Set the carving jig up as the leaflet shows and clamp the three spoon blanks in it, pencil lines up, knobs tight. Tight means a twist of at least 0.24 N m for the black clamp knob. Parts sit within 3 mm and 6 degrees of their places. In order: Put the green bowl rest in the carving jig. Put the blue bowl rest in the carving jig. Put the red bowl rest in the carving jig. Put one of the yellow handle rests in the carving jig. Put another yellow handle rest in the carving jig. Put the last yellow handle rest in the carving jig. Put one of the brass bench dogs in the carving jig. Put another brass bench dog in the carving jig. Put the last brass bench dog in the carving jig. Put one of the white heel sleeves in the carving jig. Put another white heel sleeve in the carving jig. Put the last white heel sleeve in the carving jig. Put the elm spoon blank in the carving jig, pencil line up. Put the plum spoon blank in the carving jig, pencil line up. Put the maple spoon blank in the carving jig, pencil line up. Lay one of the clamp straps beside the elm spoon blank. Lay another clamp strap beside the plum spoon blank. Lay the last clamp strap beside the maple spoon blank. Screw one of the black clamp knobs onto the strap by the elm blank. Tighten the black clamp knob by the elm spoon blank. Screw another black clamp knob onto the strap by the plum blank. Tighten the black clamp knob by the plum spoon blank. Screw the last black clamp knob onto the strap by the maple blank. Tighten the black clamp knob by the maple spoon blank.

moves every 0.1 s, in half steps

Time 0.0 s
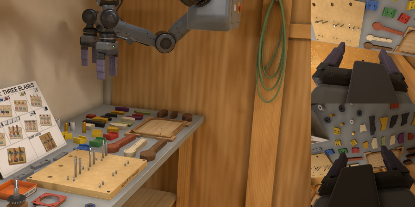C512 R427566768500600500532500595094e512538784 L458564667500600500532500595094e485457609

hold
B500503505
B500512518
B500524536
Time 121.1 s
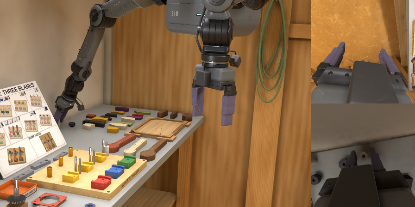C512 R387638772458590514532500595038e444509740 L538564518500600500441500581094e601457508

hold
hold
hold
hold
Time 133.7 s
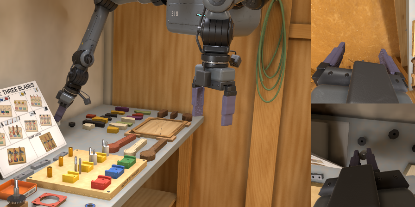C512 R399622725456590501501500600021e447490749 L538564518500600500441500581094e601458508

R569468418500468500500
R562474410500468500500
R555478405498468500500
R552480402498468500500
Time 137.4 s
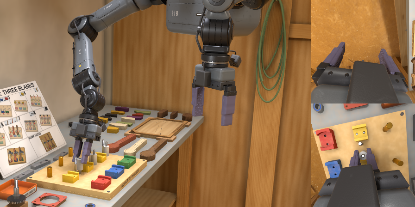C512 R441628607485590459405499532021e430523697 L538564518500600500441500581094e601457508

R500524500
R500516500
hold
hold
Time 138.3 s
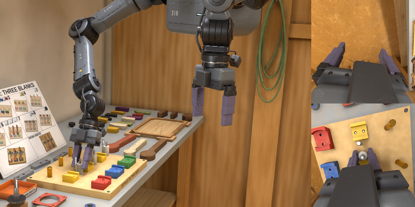C512 R441633607485590459405500532028e431525696 L538564518500600500441500581094e601457508

hold
R500496500
R500480500
R500460502
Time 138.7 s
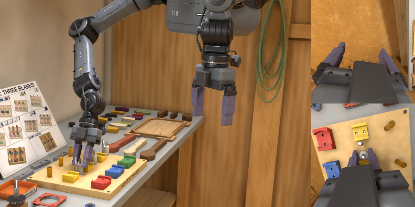C512 R442631607486590459405500532028e431524697 L538564518500600500441500581094e601457508

R503440507502500500500
R511428514504500499514e483464523
R533442539507500497500e488466530
R552466567511500496500e498478540
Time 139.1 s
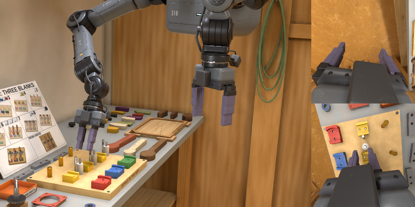C512 R446617613486591462405499532028e428518702 L538564518500600500441500581094e601457508

R565484582513500494500e504488544
R565490582513500494500e508492542
R565494582513500496500e511494539
R567496584513500496500e511494537
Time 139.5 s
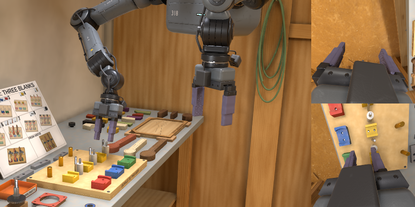C512 R461614632489595471405499532042e430515712 L538564518500600500441500581094e601457508

R567500584513500496500e513498537
R565502584513500496500e513498537
R567506584511500494500
R565506582511500494500
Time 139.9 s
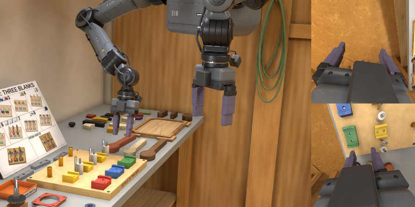C512 R475615650493598480405500532042e433515720 L538564518500600500441500581094e601457508

R565508582513500496500
R565512582513500496500e519502530
R565516584513500496500e519502528
R564518582511500496500e521504529
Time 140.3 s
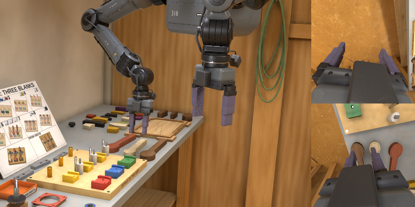C512 R490618668496599489405499532042e438515728 L538564518500600500441500581094e601457508

R564524580511500494500e529512530
R560530577513500496500e532520527
R551540565511500496500e528526514
R537546548509500498500e527530507
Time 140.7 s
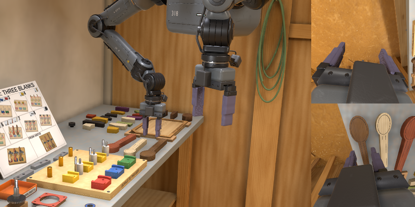C512 R502625684499600498405500532042e444519733 L538564518500600500441500581094e601457508

R519540526504500499500e520526502
R508530510502500498500
R500518500
hold
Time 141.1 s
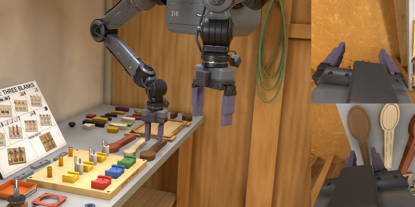C512 R504631686500600500405500532042e446524732 L538564518500600500441500581094e601457508

hold
hold
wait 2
R499516504
R499532506
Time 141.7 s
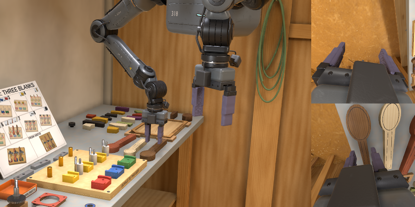C512 R504633686500600500405500532042e447524732 L538564518500600500441500581094e601457508

R499544504
R499550504
R500540502
R502526500
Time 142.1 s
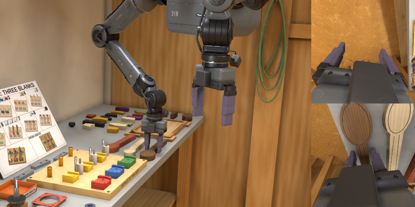C512 R504642687500600500405500532042e448529729 L538564518500600500441500581094e601457508

R500514500
hold
hold
R500498500500500500460
R500498500500500500460
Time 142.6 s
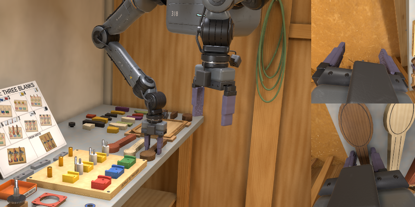C512 R504644687500600500405500532042e449530729 L538564518500600500441500581094e601457508

R500500500500500500460
hold
R500500500500500500465
hold
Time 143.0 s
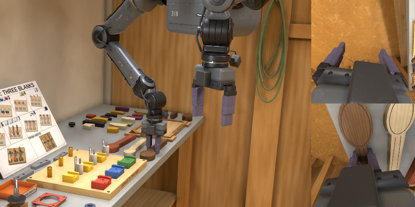C512 R504644687499600500405500532026e449530729 L538564518500600500441500581094e601458508

R500496500
R500480500
R498464500500496500500
R491458492500484500500e483476503
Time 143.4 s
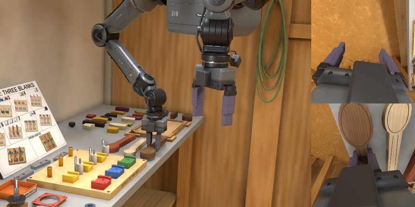C512 R503640687500600500405500531025e448528730 L538564518500600500441500581094e601458508

R485458481500472500500
R475460471500466500500
R472464468502464500500
R468468463502464500500
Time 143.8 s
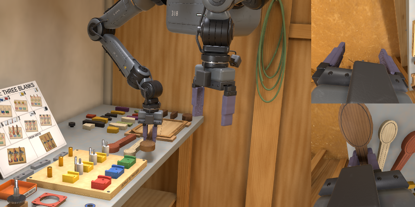C512 R499631681500600500400500507025e444523729 L538564518500600500441500581094e601457508

R467472461500464500500
R466472463500464500500
R466474463500464500500
R467476459500464500500e475498460
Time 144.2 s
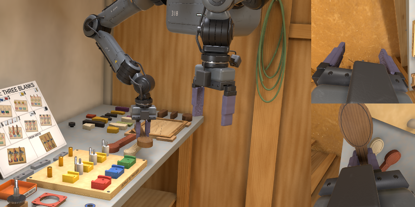C512 R492625674500600500401500483025e440521725 L538564518500600500441500581094e601457508

R467476459502464500500
R465478459502464500500
R465480461500462500500
R465480461500462500500
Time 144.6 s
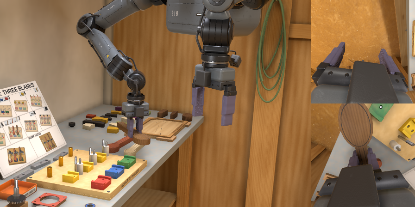C512 R485620665500600500410500456025e434520717 L538564518500600500441500581094e601457508

R465480459500464500500
R465482459502464500500
R465482459502464500500
R464482456500464500500
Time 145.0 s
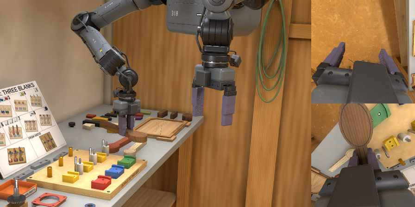C512 R476616655500600500429500430025e430519708 L538564518500600500441500581094e601457508

R464486456500464500500
R464488456500464500500e483484462
R464492456500464500500e483484464
R463500458500464500500
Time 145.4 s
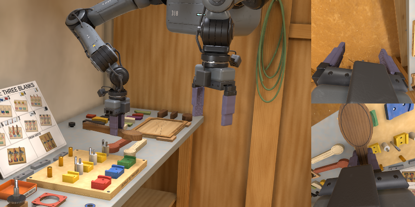C512 R468613645500600500451500413025e426516700 L538564518500600500441500581094e601457508

R467514461500466500500
R480540476500476502500
R493560493
R502556502498498500500
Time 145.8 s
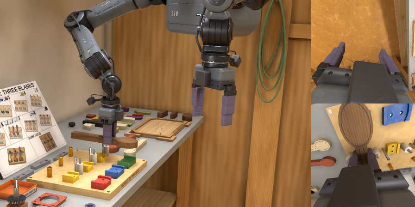C512 R464621640499600500467500406025e427519695 L538564518500600500441500581094e601457508

R500538500
R498518500500500500500
hold
hold
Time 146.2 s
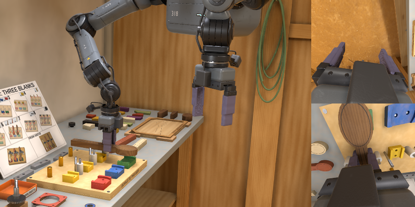C512 R463626640500600500467500405025e428521696 L538564518500600500441500581094e601457508

R502504502
R502508502
R502510502498498498500
R500512500
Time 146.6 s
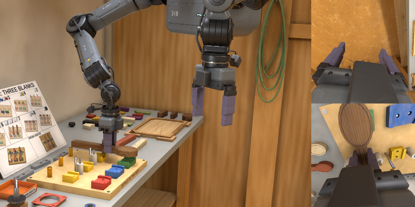C512 R464628640500600500468500405025e429521696 L538564518500600500441500581094e601457508

R500512500500500500500
R500512498
R500512500
R500514500
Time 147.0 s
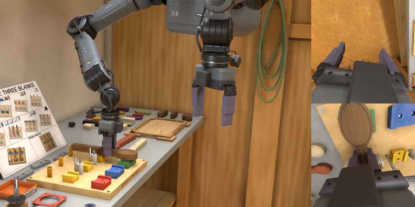C512 R464631640500600500468500405025e429523696 L538564518500600500441500581094e601457508

R500514500
R500512500
hold
hold
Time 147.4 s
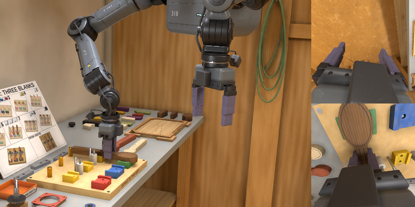C512 R464633640500600500468500405025e430524695 L538564518500600500441500581094e601457508

hold
R500500500500500500515
R500500500500500500506
hold
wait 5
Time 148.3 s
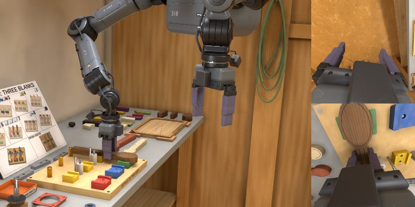C512 R464633640500600500468500405031e430524695 L538564518500600500441500581094e601457508

R498490500
R498470500e490482500
R500452502500506500500
R500442508500516500500
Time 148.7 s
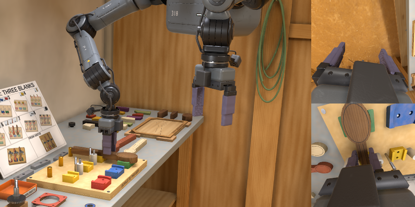C512 R464627640500600499466499406031e428521696 L538564518500600500441500581094e601457508

R502446521500524500511
R503458537500532500500
R505472548502536500500
R504482554502536500500
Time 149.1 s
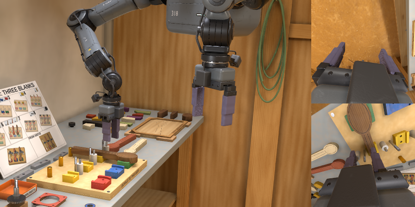C512 R464618647500600500446499416043e428516705 L538564518500600500441500581094e601457508

R503490556500538500500
R505494560500538500500
R505496558500538500500
R505500556500536500500
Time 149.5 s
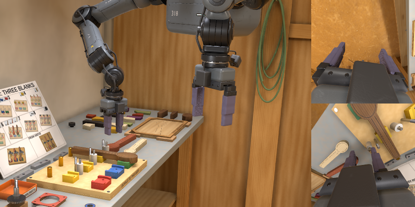C512 R465616660500600500424499435042e431512719 L538564518500600500441500581094e601457508

R503502558500536500500
R503504560500538500500
R505504558500538500500
R505506558500536500500
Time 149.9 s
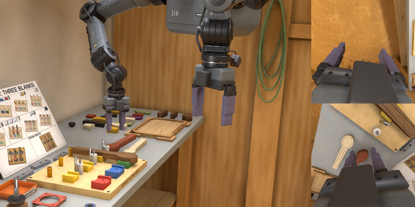C512 R466616672499600500409499459042e436507731 L538564518500600500441500581094e601457508

R503508558500536500500
R503510558498538500500
R505510556498538500500
R503512558500536500500
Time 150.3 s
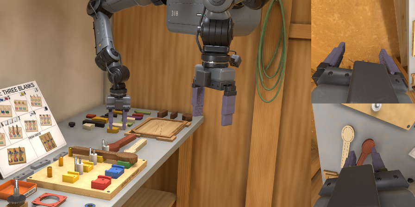C512 R467619685499600500401499487042e442501742 L538564518500600500441500581094e601457508

R501514555500536500500
R503516556500538500500
R506518554500538500500
R504522552500536500500
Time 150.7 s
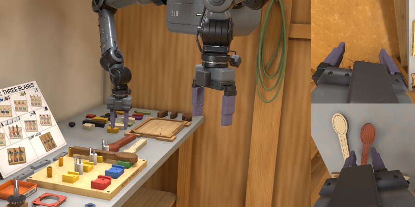C512 R468622697499600500401499515042e446496747 L538564518500600500441500581094e601457508

R503526547500534500500
R502528541500532500500
R501528527500524500500
R502526511498514500500
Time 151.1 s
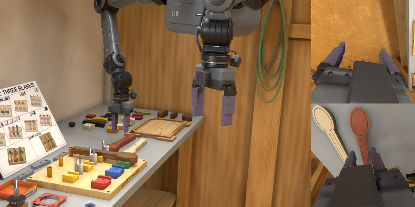C512 R468628706500600500407499538042e448496748 L538564518500600500441500581094e601457508

R502520502
R500510500500502500500
R500502500
hold
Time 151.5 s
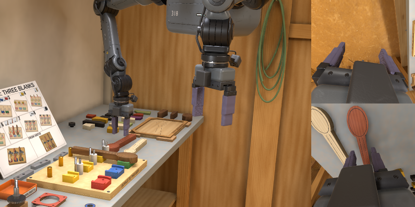C512 R468631706499600500409500540042e447498747 L538564518500600500441500581094e601457508

hold
hold
R500516500e492510490
R500532500
R498544498
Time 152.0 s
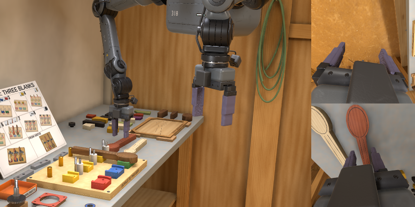C512 R468634706499600500409500540042e446501745 L538564518500600500441500581094e601457508

R502550500
R500540500
R500526500
R498512502
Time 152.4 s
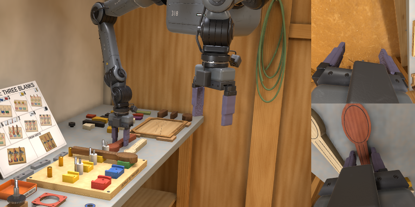C512 R468643706499600500409500540042e445508742 L538564518500600500441500581094e601457508

hold
R500500500
R500500500500500500460
R500500500500500500460
R500500500500500500460
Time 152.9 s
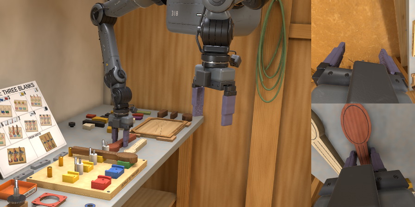C512 R468643706500600500409500540033e445508741 L538564518500600500441500581094e601457508

R500500500500500500460
hold
hold
R500488500500498500500
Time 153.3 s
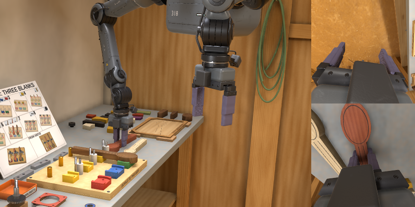C512 R468643706500600500408500540025e445508741 L538564518500600500441500581094e601457508

R500468500
R499450496500490500500
R497438483500476500500
R495434464500468500500
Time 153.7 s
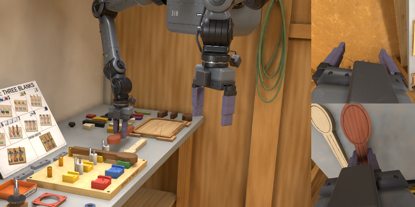C512 R468634705499600500405500531025e446501745 L538564518500600500441500581094e601457508

R492440447500464500500
R490448437502462500500
R489458429502462500500
R490464425500462500500
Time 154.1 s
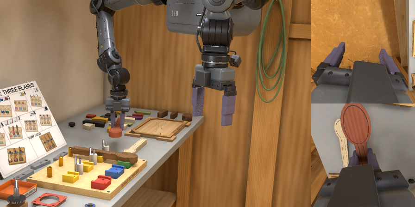C512 R466621689499600500400499500025e444499744 L538564518500600500441500581094e601457508

R489468422500462500500e468522457
R487472420500462500500e464528446
R487476418500462500500e463532438
R489482420500462500500e463532430
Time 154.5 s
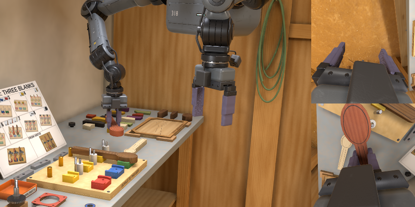C512 R463615672499600500404499471025e437504733 L538564518500600500441500581094e601457508

R487484418500462500500
R487484418502462500500
R489486418502462500500
R490488417500462500500
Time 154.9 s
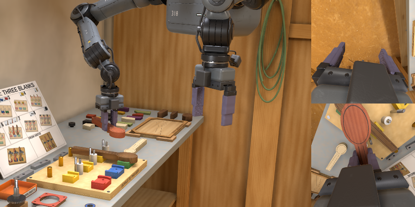C512 R461612654499600500417499444025e429511716 L538564518500600500441500581094e601457508

R488492416500462500500
R488494416500462500500
R488494416500462500500
R487498418500462500500
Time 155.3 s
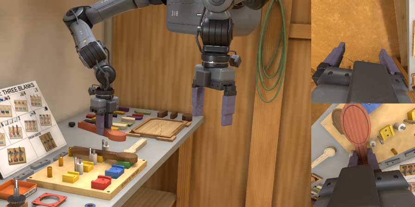C512 R458611635499600500437500422025e425514697 L538564518500600500441500581094e601457508

R488502416500462500500e492500417
R490506417500462500500
R487514418500462500500
R490534437500468500500
